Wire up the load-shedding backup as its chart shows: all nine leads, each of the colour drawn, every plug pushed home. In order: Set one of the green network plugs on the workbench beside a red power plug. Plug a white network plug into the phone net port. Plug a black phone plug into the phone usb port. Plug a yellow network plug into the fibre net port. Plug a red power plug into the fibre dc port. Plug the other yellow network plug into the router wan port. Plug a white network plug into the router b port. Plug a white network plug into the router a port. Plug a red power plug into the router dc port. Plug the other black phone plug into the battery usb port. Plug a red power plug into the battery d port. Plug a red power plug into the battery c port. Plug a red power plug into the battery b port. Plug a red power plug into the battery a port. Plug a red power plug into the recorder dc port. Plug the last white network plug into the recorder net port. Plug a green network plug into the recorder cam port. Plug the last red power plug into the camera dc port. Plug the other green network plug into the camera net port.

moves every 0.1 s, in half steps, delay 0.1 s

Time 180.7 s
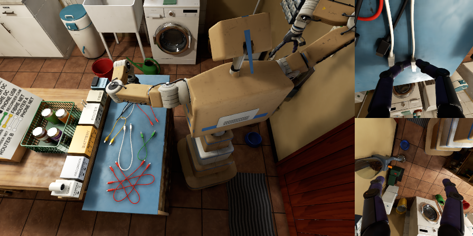C561 R650696462500600500403500476126t500426646i500574647e676616413 L414763464488595530401486506007t500511646i500487646e420685391

L490446496501456490500
L486454495502438486500t500488494i500519491e500468521
L483466495502428483500t500486493i500522489e500458524
L478468494505420483500t500483492i500525487e500458518
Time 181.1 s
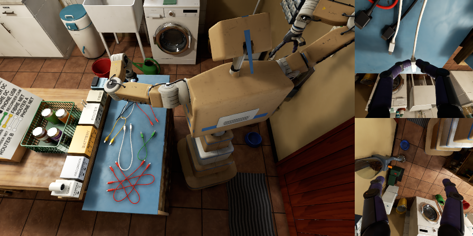C561 R650696462500600500403500476126t500426646i500574647e676616413 L412753463486595527403492478007t500511646i500488646e420680392

L480470493507418483500t500481490i500529484e501468514
L480472493512420484500t500479489i500532482e499476504
L481476491516424485500t500477487i500535478e497492495
L481480488527426481500
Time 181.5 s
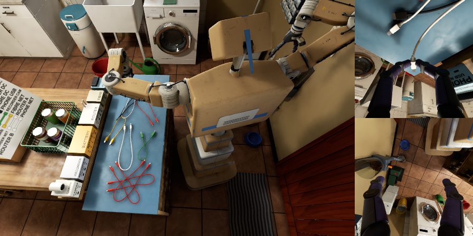C561 R650696462500600500403500476126t500426646i500574647e676616413 L407747462484596524432506427006t500510645i500488646e419673394

L478486486538432478500i500534479
L478496486552442477500
L481502486565450480500
L485504487570458484500
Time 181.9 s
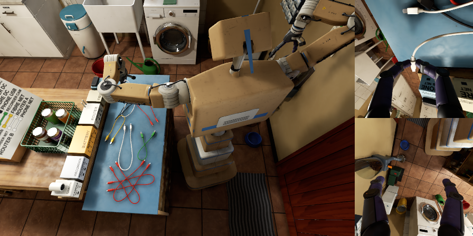C561 R650696462500600500403500476126t500426646i500574647e676616413 L402745461483590540478536409005t500510645i500488646e416674379

L488506487572462488500
L486510488572464491500
L482512490571464495500
L471520491565472499500
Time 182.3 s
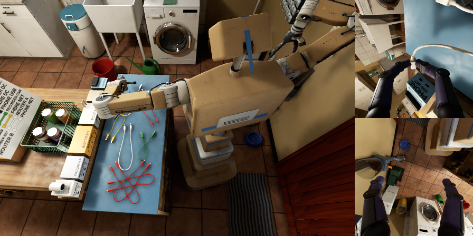C561 R650696462500600500403500476126t500426646i500574647e676616413 L399747460473563573507577436005t500510645i500488646e415672360

L461532490558480500500
L461532493547488504500
L471526496536492505500
L484516497523496504500e516556527
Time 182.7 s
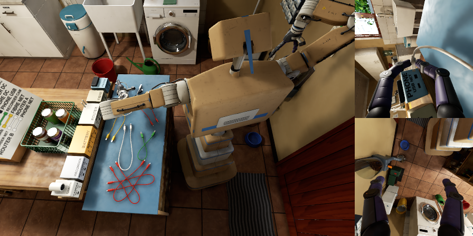C561 R650696462500600500403500476126t500426646i500574647e676616413 L391752459461532587516595473005t500510645i500488646e417686364

hold
Lt500482491i500530483
Lt500488494i500522489
L501496498502500501500t500491496i500517492
